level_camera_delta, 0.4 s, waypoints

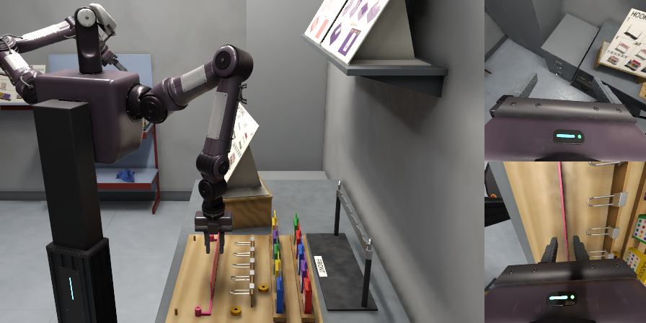R -87 737 1278, 0 100 5, 100 0 -2, 30. L -518 319 2095, 63 72 29, 42 0 -91, 110. Base. Camera 827, 0 33 94, 100 0 0

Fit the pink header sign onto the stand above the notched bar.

R503533499495500500500 L500499499500500500500 B500500500
